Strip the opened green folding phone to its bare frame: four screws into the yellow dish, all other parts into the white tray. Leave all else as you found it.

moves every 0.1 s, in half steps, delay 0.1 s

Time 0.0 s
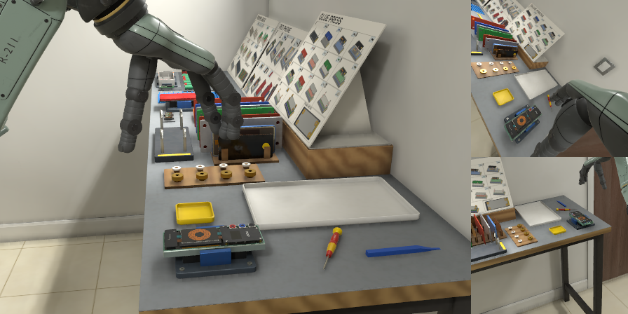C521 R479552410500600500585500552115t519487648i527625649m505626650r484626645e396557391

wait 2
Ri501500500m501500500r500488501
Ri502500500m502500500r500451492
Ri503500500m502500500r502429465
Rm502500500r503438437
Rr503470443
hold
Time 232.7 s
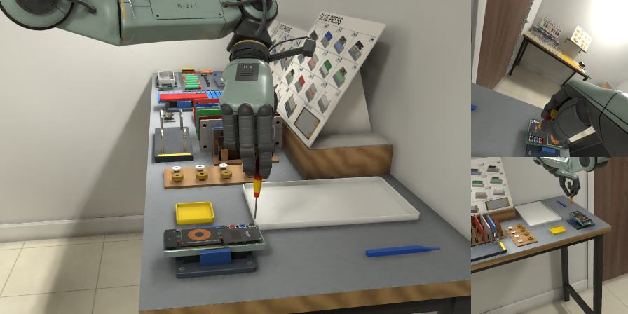C521 R508572429502600491483491402001t521545648i531567651m508563649r486551570e430506431

R500498502500502500500t501505499m500500501
Rt501504499i499495498r500499501
R500500500
Rr500499502
hold
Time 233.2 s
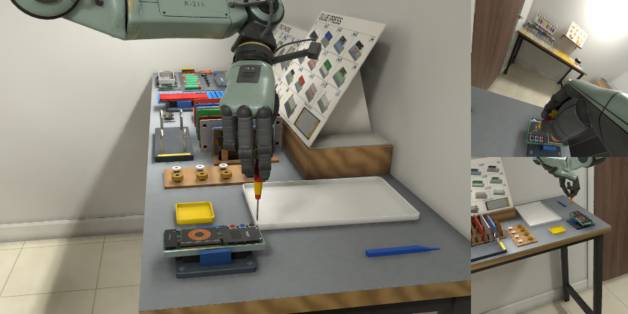C521 R508572429501600490479491403001t521545649i532567650m508563650r486550570e432504431

R500502500
R502504502498500502500
R502506502498500504500
R502508502
R500512500
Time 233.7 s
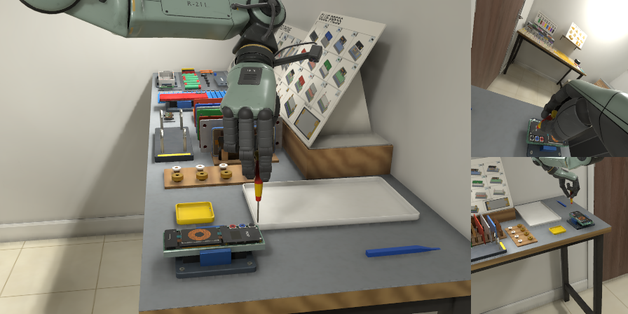C521 R508573429500599489479490403001t521545649i532567650m508563650r486550572e433501432

R500510500
R500506500
R500502500
hold
hold
R500492500
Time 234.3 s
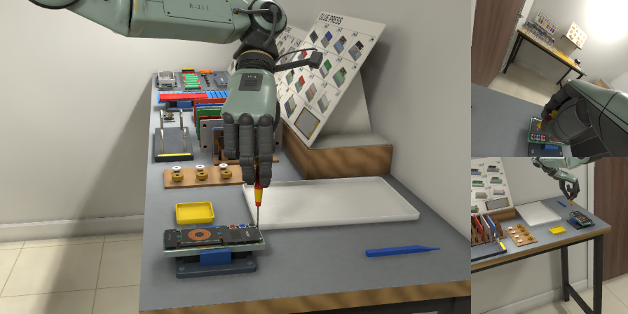C521 R508575429500599490479490403001t521545649i532567650m508563650r486550572e434500432

R500484500
R498486500
R498492500
R500496500
hold
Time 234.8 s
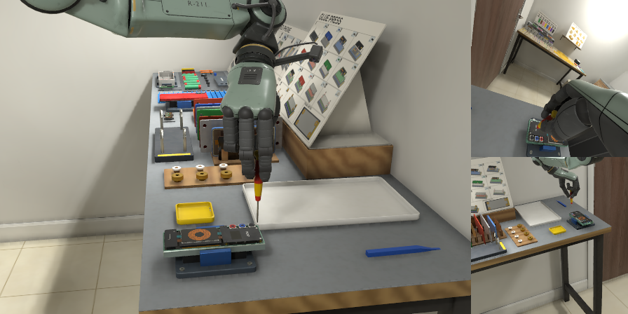C521 R508573429500599490479490403001t521545649i532567650m508563650r486550572e433502432

hold
hold
R498508498500500502500
R498514498
R500514498
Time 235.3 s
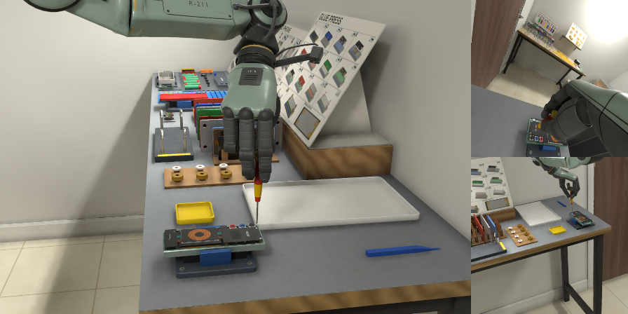C521 R508574429499599489479489403001t521545649i532567650m508563650r486550572e434501432

R500510500
hold
hold
R500502500t501505498i498494498m500500499
Rt501506498m500499499r500500499
hold
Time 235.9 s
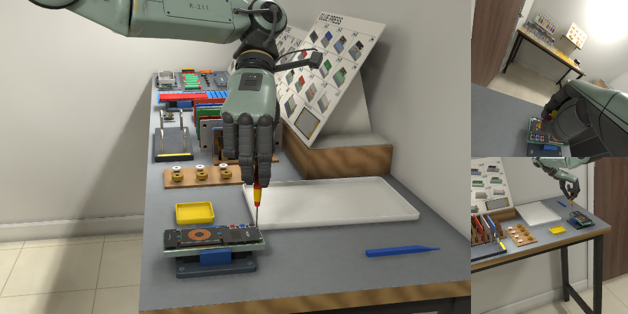C521 R508575429499599490479489403001t521545649i532567650m508563650r486550572e434500432

R500502500t501504499i499495498m501500500
R500500500t501505499
R500494500i498494498
R500486500
R500486500t500504499i498495499
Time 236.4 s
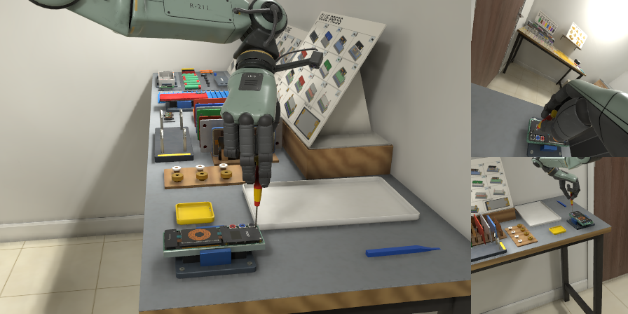C521 R508575429499599490479490403001t522545649i532567650m508563649r486550571e434501432

R500490500r500500501
hold
hold
hold
R498504500500500496500
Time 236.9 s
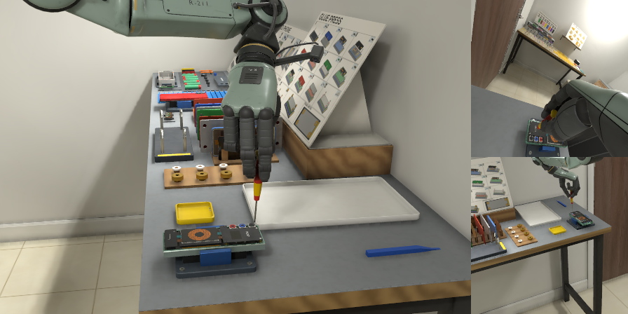C521 R508573429499599490479490403001t522545649i531567651m508563649r486550572e434501432

R496508500498500492500
R496510500
R500508500
R502510500
R502508500
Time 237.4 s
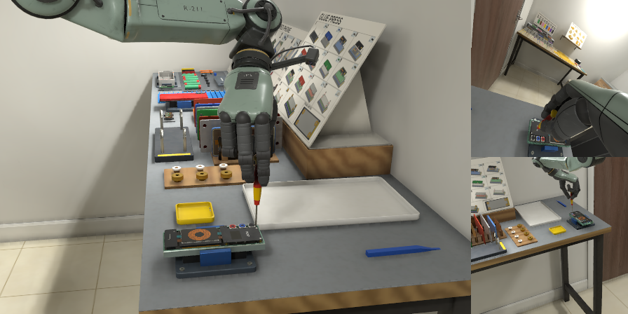C521 R508575429502599489479490403001t522545649i531567651m508563649r486550572e432504432

R500504500
Rt501505499i499494498
hold
Rt501506498r500500499
Rr500501498
